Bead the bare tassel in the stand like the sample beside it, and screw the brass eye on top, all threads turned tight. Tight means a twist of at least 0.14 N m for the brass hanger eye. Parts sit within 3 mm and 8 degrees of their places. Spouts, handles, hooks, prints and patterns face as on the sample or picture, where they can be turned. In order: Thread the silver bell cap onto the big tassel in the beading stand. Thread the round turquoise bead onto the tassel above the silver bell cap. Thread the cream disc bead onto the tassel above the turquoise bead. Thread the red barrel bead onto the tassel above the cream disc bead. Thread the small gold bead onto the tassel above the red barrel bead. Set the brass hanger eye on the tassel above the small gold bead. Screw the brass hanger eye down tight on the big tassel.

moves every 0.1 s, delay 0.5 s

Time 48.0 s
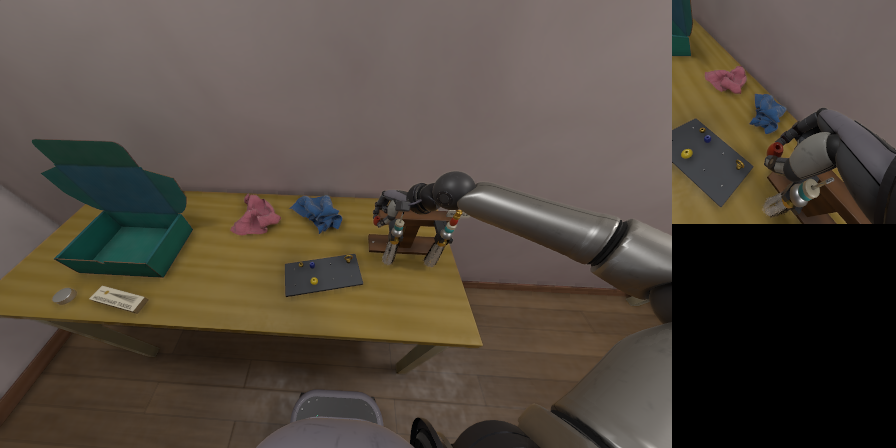C549 R526604348461591488470500595007t513525604i513552605m506538553r492536546e594557270

R506500502
hold
hold
hold
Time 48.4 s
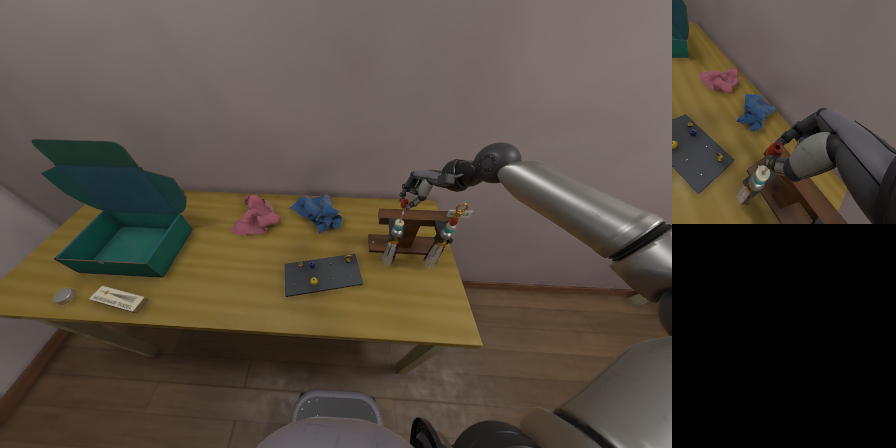C549 R540597353461591486466500594007t513525604i513552605m506538553r492536546e595559269

hold
hold
R498500499
hold
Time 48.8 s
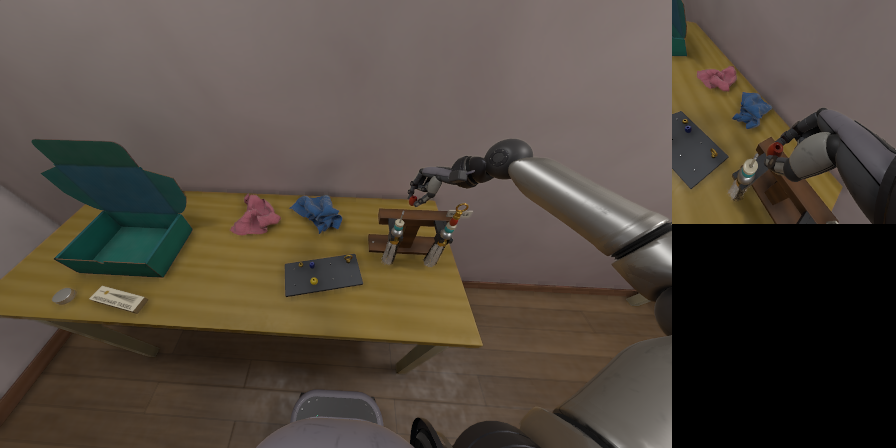C549 R544597355461591486466500594007t513525604i513552605m506538553r492536546e595560269

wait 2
R492502498
R487505496
R485508495
R489510496
R493511498500499500500
R497511499
R498513499
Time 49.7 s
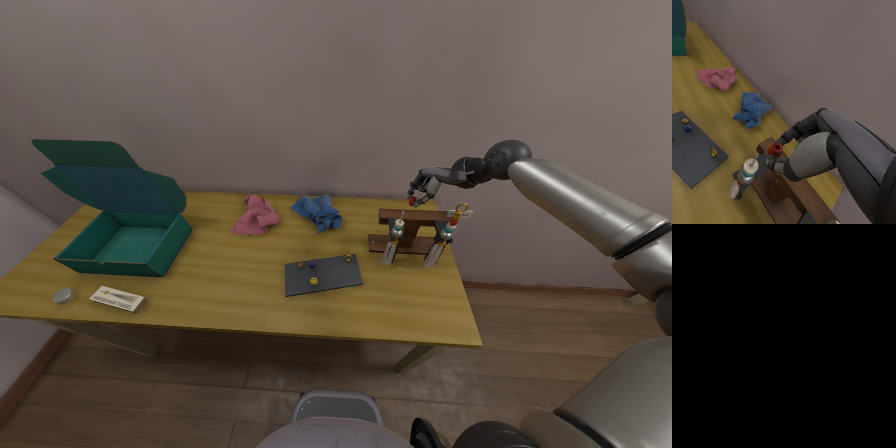C549 R543598355461591486466500594007t513525604i513552605m506538553r492536546e595560270

R499516499
R499521499
R499523499
R499521500
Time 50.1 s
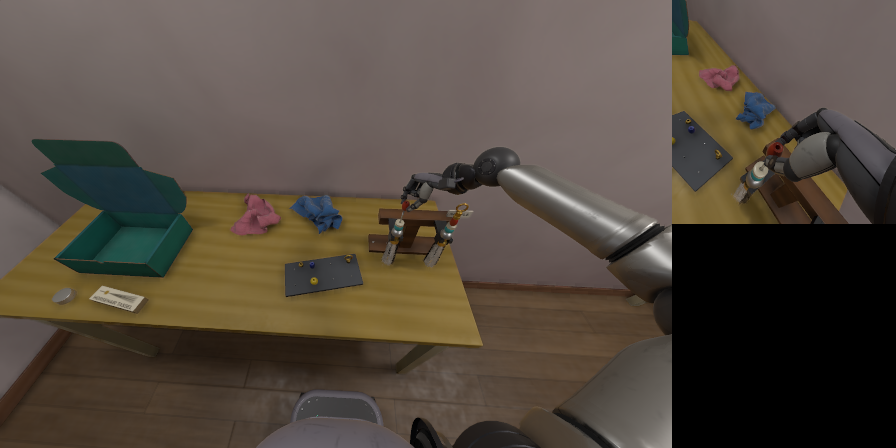C549 R540601354462591486466500594007t513525604i513552605m506538553r492536546e595560270

R499516500
R499509500
hold
R499500499
